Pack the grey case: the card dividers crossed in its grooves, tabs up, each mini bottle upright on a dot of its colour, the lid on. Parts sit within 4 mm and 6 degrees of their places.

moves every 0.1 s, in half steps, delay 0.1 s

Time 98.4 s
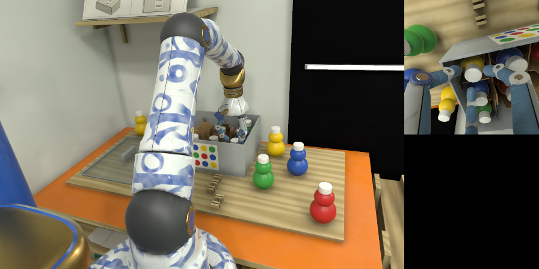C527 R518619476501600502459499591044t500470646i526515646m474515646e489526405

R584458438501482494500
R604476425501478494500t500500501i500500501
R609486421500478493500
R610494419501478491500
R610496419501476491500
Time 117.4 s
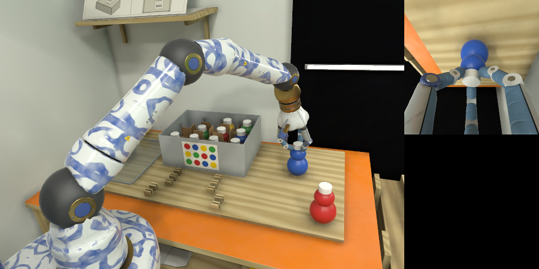C527 R565625463524596517452496588029t500479648i519511647m479512647e486538410

R502498501t500514494i484490492m516491492
R502490501i484491492
R498464503499500497500
R490432508500498496500
R477404519501498494500
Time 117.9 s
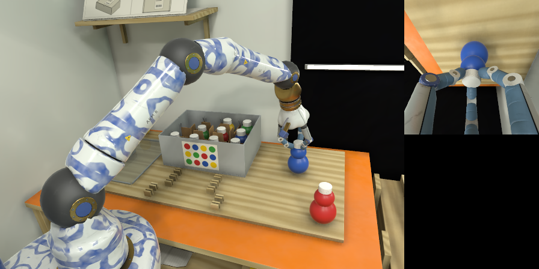C527 R565623463524596517452497588026t500480647i518511646m480511646e485538409

R466390529500496493500
R448392543501494494500
R434404556503494495500
R419430565507492497500
R407454573507490500500
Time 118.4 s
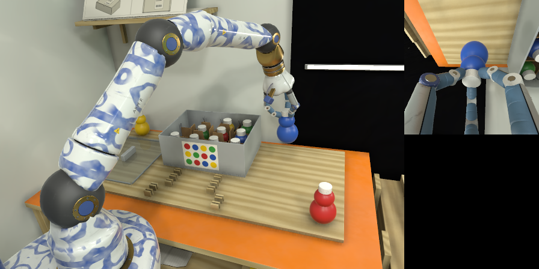C527 R555597473529594519449498586026t500480647i518511646m480511646e474527409

R400478577509488501500e450480514
R396492580510488503500
R396500580510488503500
R399502579510488503500
R397504578511488504500
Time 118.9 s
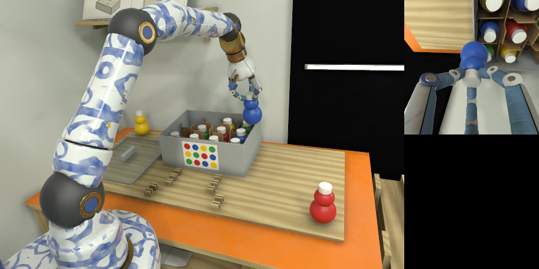C527 R532591491527592528441492581026t500480647i518511646m480511646e462522412

R396502580512488503500
R399502579511488502500
R402502574511488502500
R419502561510490503500
R441502544508494502500
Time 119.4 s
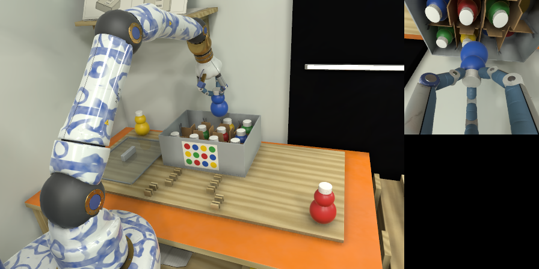C527 R503592515521589540433483572026t500480647i518511646m480511646e454523417

R469500524
R490500508
R500498500500498500500
hold
hold
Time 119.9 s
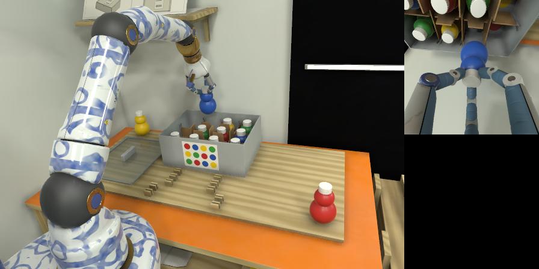C527 R495592521519588544431480569026t500480647i518511646m480511646e451524419

R501522503496500500500
R501546505491500499500
R501564510487500499500
R502568513483500501500
R503574514480502502500
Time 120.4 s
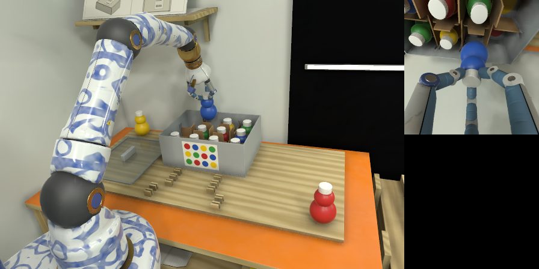C527 R495600522519590539430485570026t500480647i518511646m480511646e452528424

R504580516479502504500
R502580513483500501500
R502572508488500500500
R501554503
R499534502
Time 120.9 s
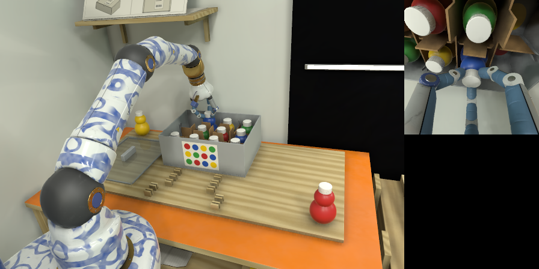C527 R496620525517596523431495572026t500480647i518511646m480511646e455544436

R500516500500500500500
hold
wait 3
R500502500t500510495i489493494m511493495
Rt500503499i496498499m504497499
R500502500t500499500i501500500m499500500
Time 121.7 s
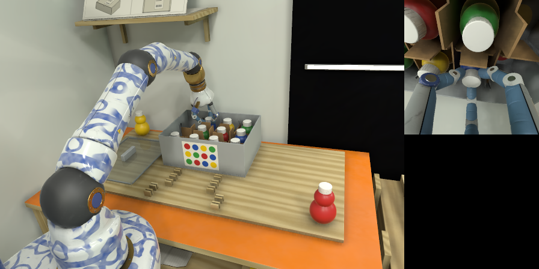C527 R496625525517596523431495572026t500480646i518511646m480511646e455547437

Rt500499500i501501500m499501500
R500500500t500498500i502501500m499501500
R500496500t500498500i502501500m499501500
R500486500t500493500i505503500m496503500
R501474498t500493500i505503500m495503500
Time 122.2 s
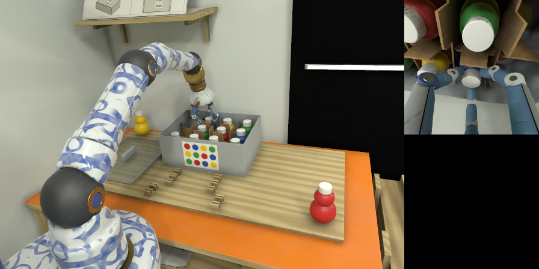C527 R496624525517596523431495572033t500476647i521512646m478513646e455547437

R505454491m497502500
R513442478i503501500
R533450445498502499500
R553466415498504499500i501500500
R564482398497506501500e510432441
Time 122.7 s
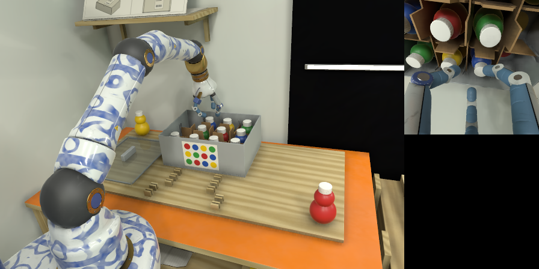C527 R499614520518596523431496573044t500470647i526515647m474515646e456539432

R567494393497506501500
R567500393498506499500
R568500391498504499500
R568498391498504499500
R567500393498506499500
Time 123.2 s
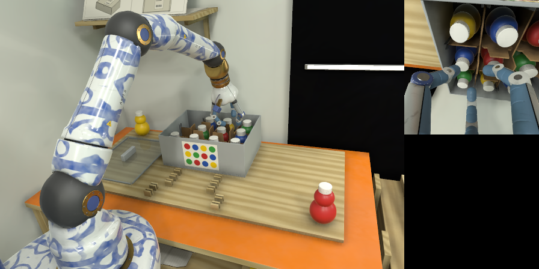C527 R518612489519596521435496576044t500470647i526515647m474515646e460524416

R567500393498506499500
R567500393498506499500
R568498394497506498500
R568498394497506498500
R567500393498506499500
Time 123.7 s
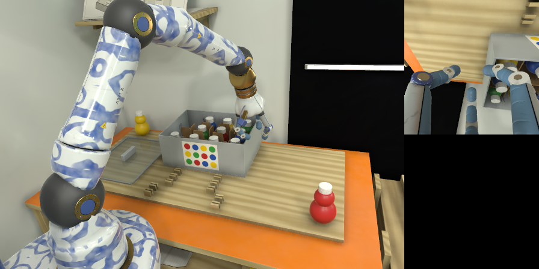C527 R533612463521596520439498579044t500470647i526515647m474515646e464517402

R568500391498506499500
R568500391498504499500
R568500394498504499500
R567500393498506499500
R566500395498506499500
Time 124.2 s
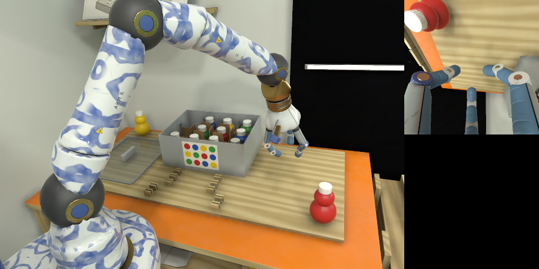C527 R552612432523596517443499582044t500470647i526515647m474515646e471515390

R565504397498506499500
R562514404499506497500
R545530429
R526538460
R509528485
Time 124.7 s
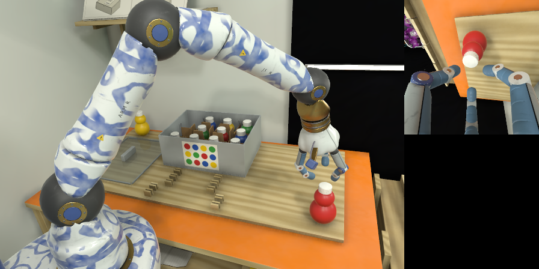C527 R566616409525596516446500584044t500470647i526515647m474515646e479518382

hold
hold
hold
R499522502t500503500i498499500m502499500
R499542502t500506500i496498500m504498500
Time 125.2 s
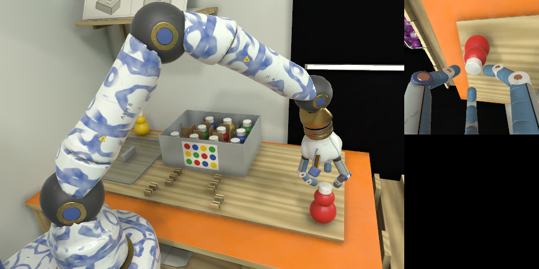C527 R567619408525596516446500584044t500470647i526515647m474515646e481519381

R502540501i496498500m504498500
R500524500t500506500i496498500m504498500e507508511
Rt500506500i496498500m504497500e501504510
Rt500501500i496498500m504497500
R500502500i496497500m504497500
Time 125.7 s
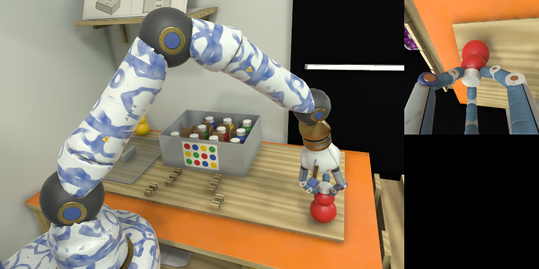C527 R567626408525596516446500584031t500478647i521513647m480512647e484522383

Ri496497500m499500500
R500498500i495497500m500501500
R503490502
R511466504i494497499
R520440510503498499500t500505498i495497497m505497498
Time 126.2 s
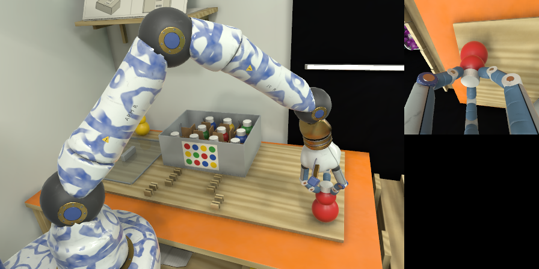C527 R567624408525596516446500584030t500476647i518511648m479512647e483522383

R539416517508496498500t500510496i490494494m512493495
R554402526514494497500t500514494i484491491m518490491
R554398542514490497500t500514494i483490491
R538400558515486495500
R500416577513484494500i484491491
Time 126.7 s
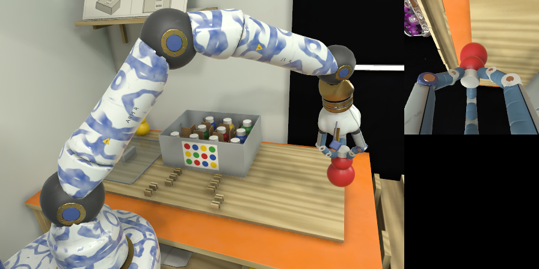C527 R578601416526593525441494581026t500478646i517509646m481511646e484522381

R464440590509482494500
R432466597503482495500
R417486595500482496500
R409498590500482496500t500509497i489494495m511492495
R407502589500484496500
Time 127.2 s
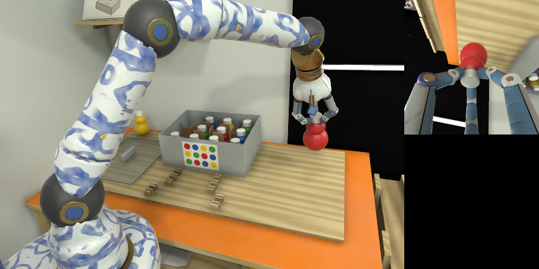C527 R565590439525591533429494570026t500478646i517509646m481511646e478518385

R407502589499484495500
R407500589499484495500t500510496
R407500589499484497500
R407502589499484497500
R409502590499484495500
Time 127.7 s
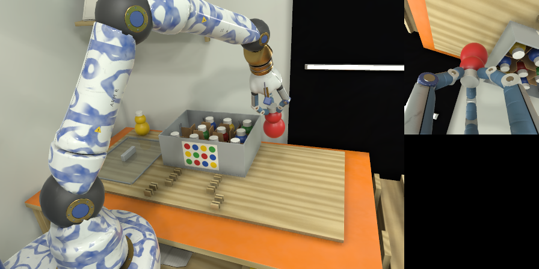C527 R541591463524590536420498559026t500478647i517509646m480511646e466513390

R409500590499484495500
R407500589500484496500
R409502590500484496500
R407502589499482495500
R407500589499484495500
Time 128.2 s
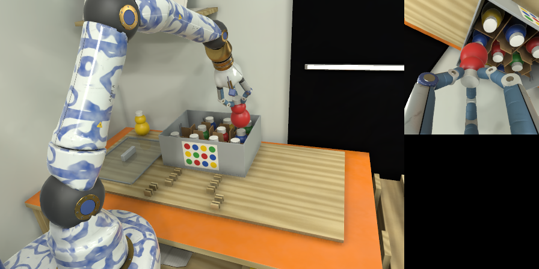C527 R520591485524589539413502549026t500478647i517509646m480511646e458512398

R408502587500484496500
R410502588500484496500
R410500588500484496500
R409500590500484496500
R408502587500484496500e468532558
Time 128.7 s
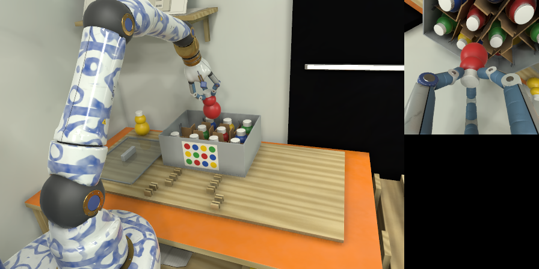C527 R494591511522589541406507534026t500478647i517509646m480511646e453517409

R412502585501484494500t500511495i488494494m512492494e465534558
R428500569501488494500t500510496m511492495
R449500549500492496500t500511496m512492494
R476498525
R490500508t500510496m511492495
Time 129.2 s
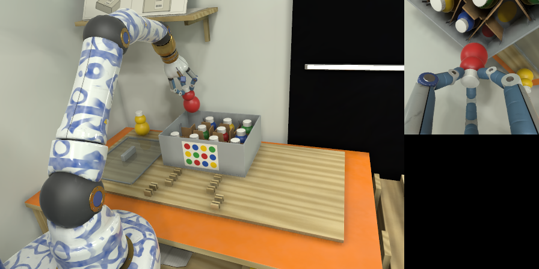C527 R476592529521588542404512523026t500478647i516510646m480511646e446525423

hold
Ri489494495
R503502499
R505522499498500503500
R505544499495500509500
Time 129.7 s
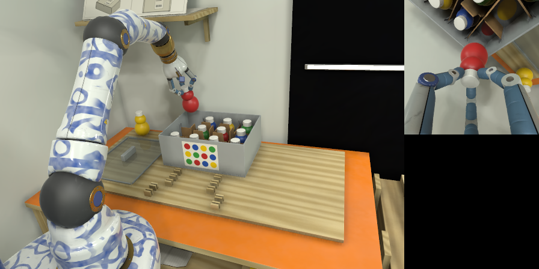C527 R476592529521588543403512523026t500478647i516510646m480511647e445525423

R509560505488498512500
R511564509483498513500
R512572514479500515500
R513576517477500514500
R510578515481500512500
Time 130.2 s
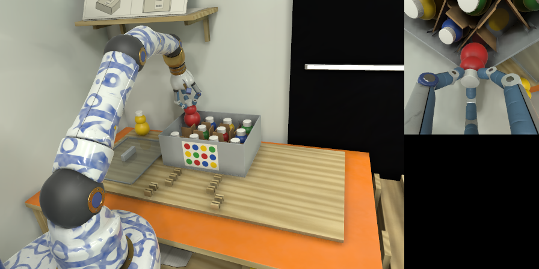C527 R478609531510595530403503522026t500478647i516510646m480511647e451537432

R506574509488500509500
R505558503
R502538501499500502500
R500518500
hold
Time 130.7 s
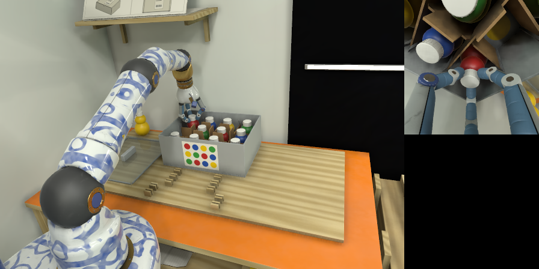C527 R479625532505597522402500522026t500478647i516510646m480511647e455553440

hold
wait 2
R500500500t500507497i492495496m509494496
R497502501t500502499i497498499m503498499
Rt500499500i501500500m499500500
R500502500t500499500i501501500m499501500
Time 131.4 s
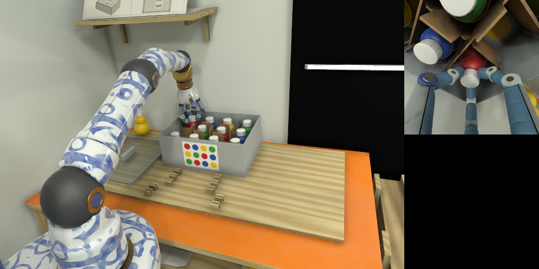C527 R479625533505597523402500522028t500477647i517510647m479511647e455553440

R501500498t500499500i502501500m499501500
R500496500t500498500i502502500m498501500
R500484500t500495500i506504500m495503500
R499474502t500495500i507504500
R493454503500496500500m497502500
R480442509502488497500
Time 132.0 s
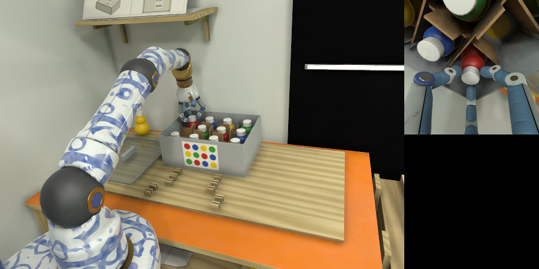C527 R479622533505597523402500522040t500472647i523514647m475514647e455553440

R450442526509470494500m500501500
R424454541513456489500
R424472541514456488500
R441486532512464488500
R469494516506480494500
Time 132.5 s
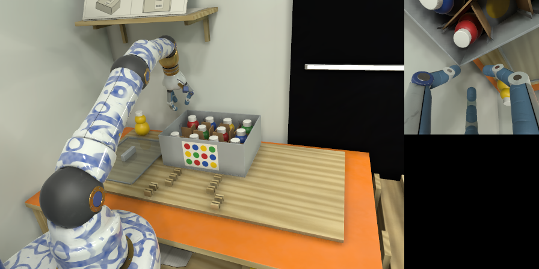C527 R467610539504595530400505499044t500470647i526515647m474515647e449550440

hold
R499500502
hold
hold
hold
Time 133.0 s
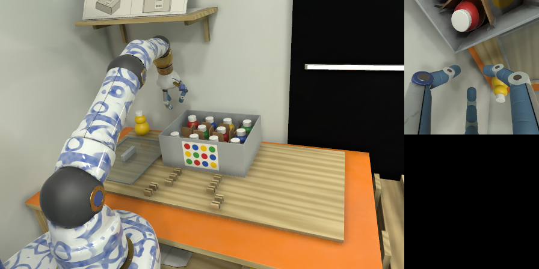C527 R461609543504594534401509487044t500470647i526515647m474515647e447550441

B500506500
B500516500
B500528500
B500537500
B500543500
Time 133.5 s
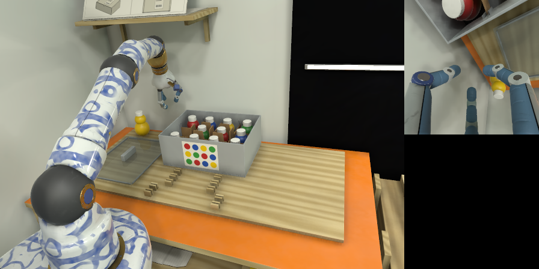C527 R454609546504594534401509487044t500470647i526515647m474515647e442550443

B500545500
B500544500
B500539499
B500531499
B500521500
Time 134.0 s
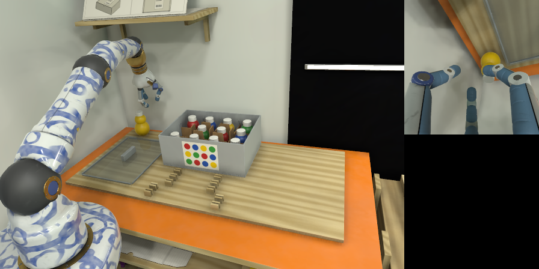C527 R435609554504594534401509487044t500470647i526515647m474515647e422550452

hold
hold
hold
hold
hold
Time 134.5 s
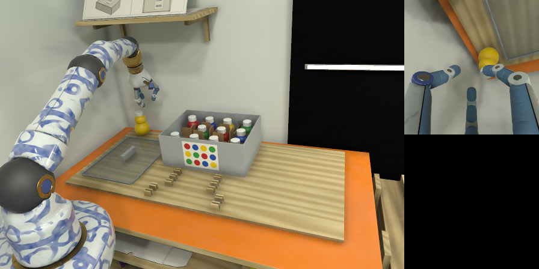C527 R431609556504594534401509487044t500470647i526515647m474515647e417550454

hold
hold
R472516509503500499500
R444534520
R439544528
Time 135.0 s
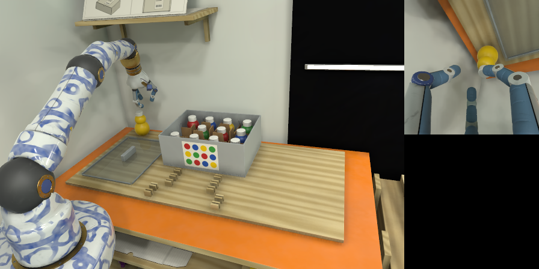C527 R429610556504594534401509487044t500470647i526515647m474515647e416550454

R455540531498498499500
R476526521
R490510508499500502500
hold
hold
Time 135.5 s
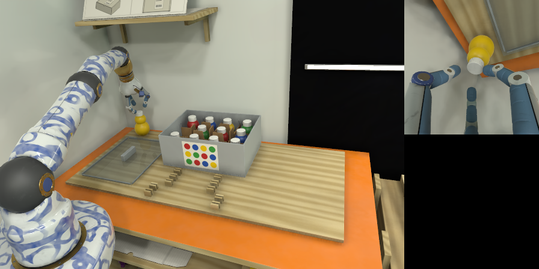C527 R419618562504594534401509486044t500470647i526515647m474515647e410563460

R498522499t500504500i497498500m503498500
R498540496t500506500i495497500m505497500
R499538497t500506500m505497500
R501522498t500506500i495497500m505497500
R500510500t500506500i495497500m505497500
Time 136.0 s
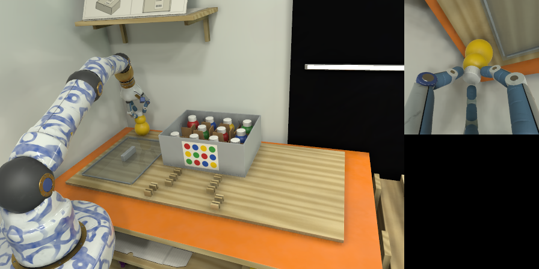C527 R419624562503594534401509486034t500476647i522513647m478513647e411561459

Rt500504500i495497500m505497500
R500502500t500501499i495497499m501500499
Rt500505498i496498498m505497498
R500498500t500511496i490494496m512494495
R500490500t500515493i485491492m518490491
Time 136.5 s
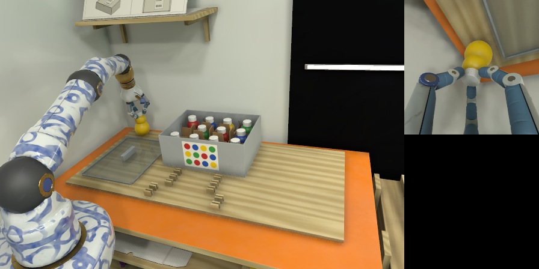C527 R419625562503594534401509486029t500478647i519511647m479511647e411561459

R501468494503500499500t500516493i483490491m519489490
R506442483505500499500i482490490m518488490
R511416462505502499500t500514494
R516404447507504497500
R527402437505506499500
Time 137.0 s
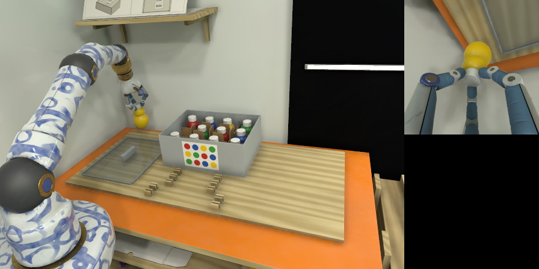C527 R421612557505593537401510488026t500480647i518511647m481512647e412549454

R540408430504508500500
R557422429502512501500
R571436428497514501500
R585456430495518501500
R597476432492520502500
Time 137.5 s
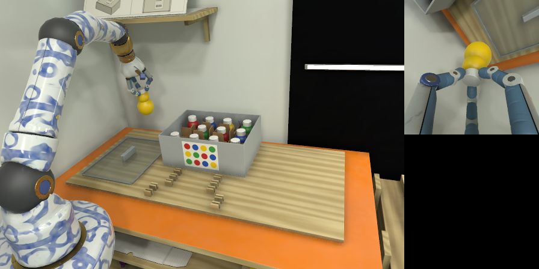C527 R432593540508591540401511496026t500480647i518511647m481512647e416525435

R604490436489522503500
R604500439487524502500
R602506443487524502500
R597506444488522500500
R581504455491518499500i483490491m517487491
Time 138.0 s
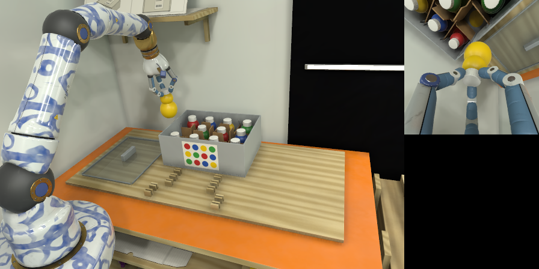C527 R460590522514595528402509517026t500480647i518511647m481512647e423521428

R557502467494512499500
R531500484497506501500
hold
R500500500
hold
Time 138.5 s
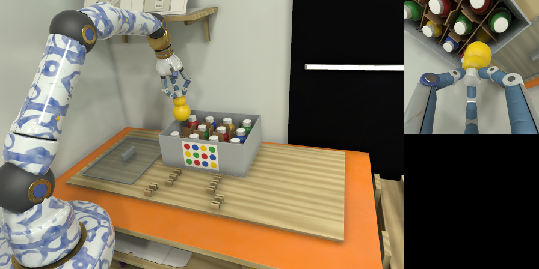C527 R471591515515596524403509524026t500480647i518511647m481511647e427521427

R500504500498502499500
R503522499500508500500
R503544499502512501500
R503560499503512502500
R501570498503512502500
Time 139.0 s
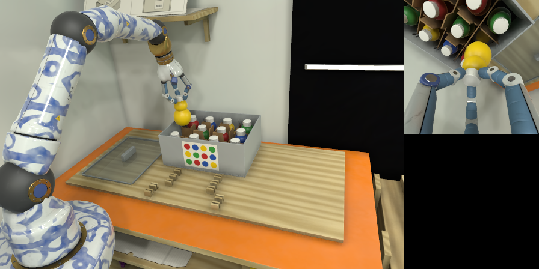C527 R471597515516596524405509530026t500480647i518511647m481511647e427522427

R501578498502514501500
R500582500502512501500
R500580500502510501500
R501574498502508501500
R501554498
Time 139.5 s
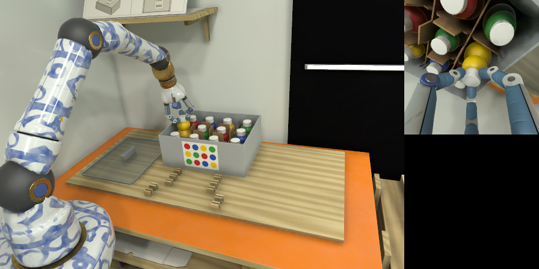C527 R471617515518596523408507540026t500480647i518511647m481511647e428526432

R498536499
R498516499500502500500
hold
R500500500500500500500
hold
Rt500511496i487492494m513491494
R500500500t500504499i496497498m505497498
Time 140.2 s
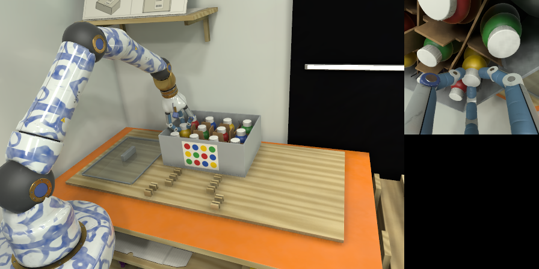C527 R471624515518596523409507541026t500480647i518511647m481511647e429528434

R500502500t500499500i501500500m499500500
Ri501501500m499501500
Rt500498500i501501500m499501500
R500500500i502501500m498501500
R500494500t500494499i505503499m496502499
R500484500t500493499i507504499m495503499
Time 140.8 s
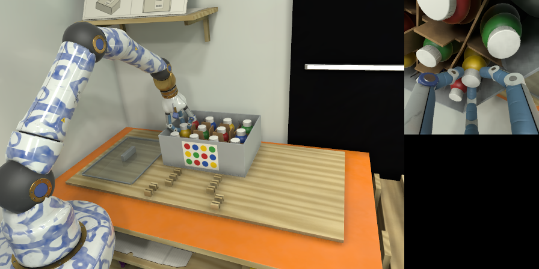C527 R471624515518596523409507541033t500477647i521512647m478513647e429528434

R498474499i505502500
R489456498501508503500m498501500e483482490
R474444496503520507500e471476487
R436452490502546515500
R402470481504572524500
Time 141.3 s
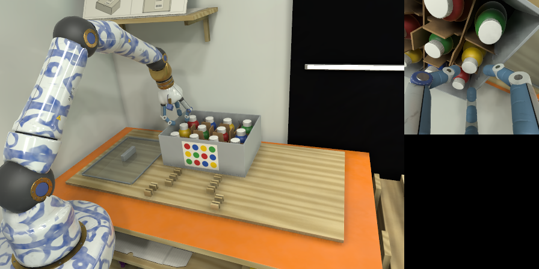C527 R467614515517596523414503550044t500470646i526515647m474515647e425525432

R380486479504588528500
R375494476502594527500
R376498477501596526500
R376502477499596525500
R378508478497594524500
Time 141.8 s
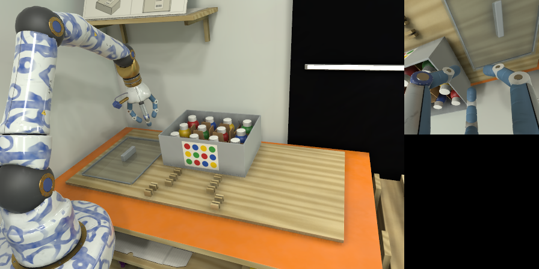C527 R439612510511598517469487594044t500470646i526515647m474515647e409517428

R384518479497588521500
R412544484497566517500
R445570490498542511500
R477586495499522506500
R492590498499508502500
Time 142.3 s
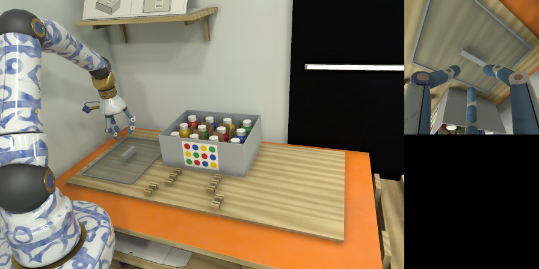C527 R413623505504599510538489592044t500470646i526515647m474515647e397518429

R498580499
R500564500
R500536500
hold
hold
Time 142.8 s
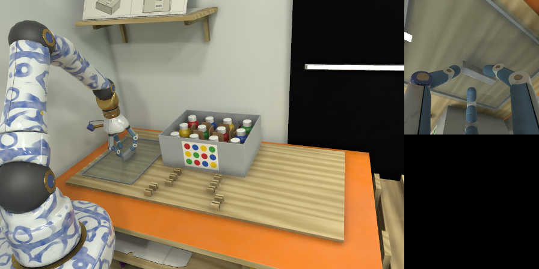C527 R413639505504599509539490591044t500470646i526515647m474515647e397525437

hold
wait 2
R501520498t500505500i496498500m504498500
R502540497
R504538498t500505500i496498500m504498500
R501522498t500499500i496498500m504497500
